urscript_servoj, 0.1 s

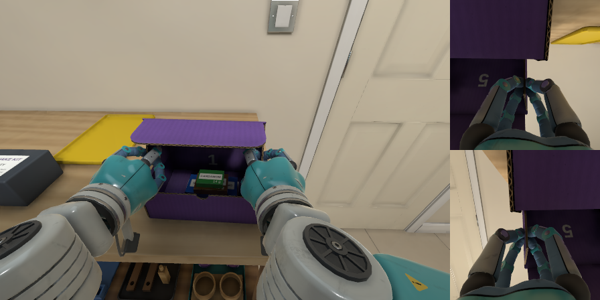R joints 18 16 -66 110 -51 -79 32, 423 -64 124, 97 0 -24, 18 69 70, 4, tips 0 -7 123, 10 0 122, 0 10 122, -8 0 123. L joints 11 28 -60 118 -48 -69 32, 427 133 125, 97 -4 -23, -14 70 -70, 1, tips 0 7 123, 8 0 123, 0 -7 124, -9 0 123. Torso joints 582. Base. Head 0 36. Camera 163 0 332, 81 0 -58, 0 -100 0
servoj([0.3104, 0.2862, -1.1588, 1.9217, -0.8823, -1.3754, 0.5616]) # right
rq_move(247) # right
set_thumb([0.000, -0.007, 0.123]) # right
set_index([0.010, 0.000, 0.122]) # right
set_middle([0.000, 0.010, 0.122]) # right
set_ring([-0.008, 0.000, 0.123]) # right
servoj([0.2002, 0.4923, -1.0403, 2.0665, -0.8429, -1.1960, 0.5529]) # left
rq_move(252) # left
set_thumb([0.000, 0.007, 0.123]) # left
set_index([0.008, 0.000, 0.123]) # left
set_middle([0.000, -0.007, 0.124]) # left
set_ring([-0.009, 0.000, 0.123]) # left
set_torso([0.582])
set_base([0.000, 0.000, 0.0000])
set_head([0.0005, 0.6204])

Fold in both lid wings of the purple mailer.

servoj([0.3116, 0.2857, -1.1583, 1.9194, -0.8788, -1.3743, 0.5604]) # right
rq_move(240) # right
set_thumb([0.000, -0.010, 0.123]) # right
set_index([0.012, 0.000, 0.122]) # right
set_middle([0.000, 0.013, 0.122]) # right
set_ring([-0.010, 0.000, 0.123]) # right
servoj([0.2028, 0.4904, -1.0413, 2.0629, -0.8396, -1.1960, 0.5484]) # left
rq_move(255) # left
set_thumb([0.000, -0.003, 0.117]) # left
set_index([-0.009, 0.000, 0.113]) # left
set_middle([0.000, 0.011, 0.112]) # left
set_ring([0.007, 0.001, 0.113]) # left
set_base([0.000, 0.000, 0.0001])
set_head([0.0019, 0.6202])
